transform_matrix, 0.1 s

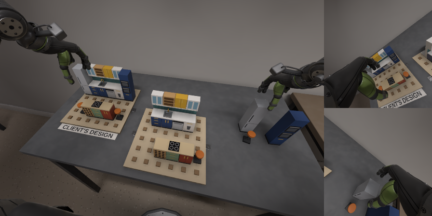R 572 -293 204, 0 0 -100, 100 4 0, 82, tips 15 -2 125, 24 96 126, 6 95 125, -10 40 66, -21 39 60. L 461 395 294, 0 -1 -100, -100 -2 0, 75, tips 15 -2 124, 24 -92 125, 6 -92 125, -10 -40 66, -21 -40 59. Base. Head 12 47. Camera 100 17 576, 67 14 -73, 21 -98 0
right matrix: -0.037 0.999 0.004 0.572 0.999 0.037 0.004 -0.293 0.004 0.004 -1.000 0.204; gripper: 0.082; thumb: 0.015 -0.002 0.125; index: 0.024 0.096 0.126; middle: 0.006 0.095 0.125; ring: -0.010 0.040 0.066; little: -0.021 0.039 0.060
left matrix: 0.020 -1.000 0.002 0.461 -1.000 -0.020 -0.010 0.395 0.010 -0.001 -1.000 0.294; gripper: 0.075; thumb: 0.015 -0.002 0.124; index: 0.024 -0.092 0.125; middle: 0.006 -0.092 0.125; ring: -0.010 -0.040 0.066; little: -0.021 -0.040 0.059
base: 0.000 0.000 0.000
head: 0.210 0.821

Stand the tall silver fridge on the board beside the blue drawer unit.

right matrix: -0.037 0.999 0.000 0.573 0.999 0.037 0.003 -0.294 0.003 0.001 -1.000 0.183; gripper: 0.065; thumb: 0.015 0.008 0.125; index: 0.024 0.086 0.126; middle: 0.006 0.083 0.125
left matrix: 0.020 -1.000 0.001 0.461 -1.000 -0.020 -0.009 0.395 0.009 -0.001 -1.000 0.294
